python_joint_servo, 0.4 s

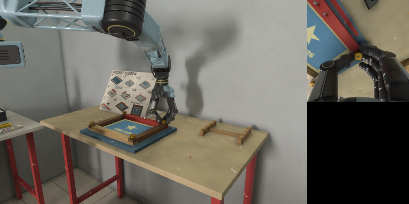R joints 46 93 68 94 84 -68 -112, 748 -37 70, 2 -1 -100, 95 -30 2, 19, tips 0 -20 175, 30 14 176, 0 22 178, -30 15 176. Torso joints 781. Camera 169 -948 433, 48 84 -25, 86 -50 -2
arm.servo_j([0.803, 1.614, 1.181, 1.646, 1.469, -1.184, -1.959])
arm.gripper.move(0.019)
arm.move_thumb(0.000, -0.020, 0.175)
arm.move_index(0.030, 0.014, 0.176)
arm.move_middle(0.000, 0.022, 0.178)
arm.move_ring(-0.030, 0.015, 0.176)
torso.move(0.781)

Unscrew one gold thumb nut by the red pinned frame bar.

arm.servo_j([0.804, 1.603, 1.166, 1.640, 1.496, -1.154, -2.639])
arm.gripper.move(0.004)
arm.move_thumb(0.000, -0.011, 0.172)
arm.move_index(0.030, 0.012, 0.176)
arm.move_middle(0.000, 0.012, 0.175)
arm.move_ring(-0.030, 0.014, 0.176)
